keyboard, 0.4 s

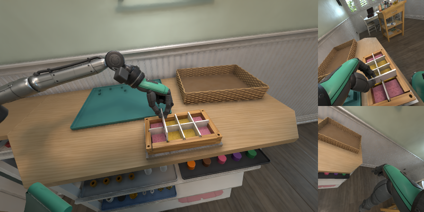R 470 93 99, 0 100 0, 39 0 92, 96, tips 15 -12 123, 21 106 124, 4 106 125, -13 107 122, -28 104 102. L -9 283 304, 10 97 -23, -97 5 -22, 0, tips 15 -39 124, 24 -52 126, 6 -54 125, -11 -43 56, -22 -42 51. Base. Head 23 29. Camera 386, -5 63 78, 100 8 0

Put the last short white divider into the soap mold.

L> d1 f9 s1
